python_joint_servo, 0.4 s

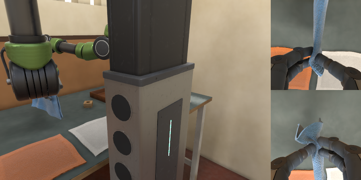R joints -21 23 75 36 -79 116, 578 39 170, 0 0 -100, -10 -99 0, 1, tips 0 -8 142, 12 11 145, -12 10 145. L joints -16 -5 110 39 -95 107, 410 56 169, 0 0 -100, -10 -99 0, 0, tips 0 6 141, 12 -10 144, -12 -11 145. Torso joints 773. Base. Camera -384 378 448, 63 -71 -31, -75 -66 0
right.servo_j([-0.368, 0.396, 1.314, 0.627, -1.386, 2.025])
right.gripper.move(0.001)
right.move_thumb(0.000, -0.008, 0.142)
right.move_index(0.012, 0.011, 0.145)
right.move_middle(-0.012, 0.010, 0.145)
left.servo_j([-0.277, -0.079, 1.920, 0.688, -1.665, 1.876])
left.gripper.move(0.000)
left.move_thumb(0.000, 0.006, 0.141)
left.move_index(0.012, -0.010, 0.144)
left.move_middle(-0.012, -0.011, 0.145)
torso.move(0.773)
base.move(0.000, 0.000, 0.000)

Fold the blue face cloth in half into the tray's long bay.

right.gripper.move(0.000)
right.move_thumb(0.000, 0.008, 0.134)
right.move_index(0.012, -0.001, 0.139)
right.move_middle(-0.012, -0.002, 0.140)
left.move_thumb(0.000, -0.007, 0.134)
left.move_index(0.012, 0.001, 0.139)
left.move_middle(-0.012, 0.001, 0.140)
